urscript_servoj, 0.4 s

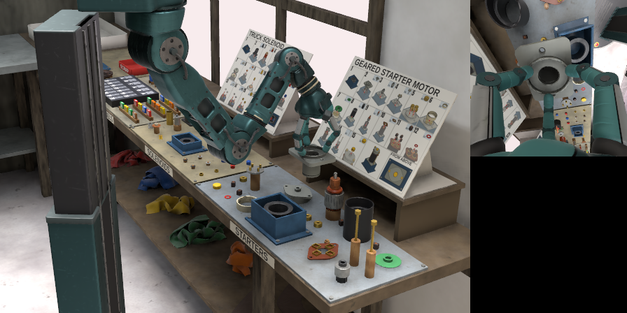R joints -42 29 112 -34 -111 -147, 439 246 231, 0 0 -100, -98 20 0, 58, tips 0 -36 151, 33 19 152, -33 19 152. Torso joints 788. Base. Camera 340 -1473 951, -6 91 -40, 100 6 0
servoj([-0.7318, 0.5047, 1.9509, -0.5856, -1.9303, -2.5630])
rq_move(156)
set_thumb([0.000, -0.036, 0.151])
set_index([0.033, 0.019, 0.152])
set_middle([-0.033, 0.019, 0.152])
set_torso([0.788])
set_base([0.000, 0.000, 0.0000])

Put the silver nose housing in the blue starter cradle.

servoj([-0.7995, 0.2961, 2.1159, -0.5973, -1.9077, -2.5165])
rq_move(181)
set_thumb([0.000, -0.007, 0.139])
set_index([-0.005, -0.003, 0.130])
set_middle([0.005, -0.003, 0.131])
set_base([0.000, 0.000, 0.0001])
